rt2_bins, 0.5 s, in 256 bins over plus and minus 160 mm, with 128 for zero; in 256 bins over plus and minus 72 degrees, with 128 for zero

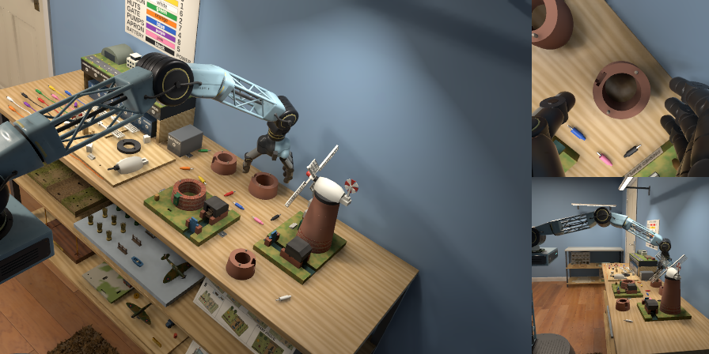R 995 -136 98, 16 13 -98, 67 -74 1, 124, tips 0 -75 176, 30 73 178, 0 73 178, -30 73 178. Base. Camera -250 -865 1106, 70 41 -58, 60 -78 18

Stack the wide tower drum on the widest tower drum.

0 130 127 123 128 128 126 47 128 128 128 128 128 128 128 128 128 128 128 128 128 128 128
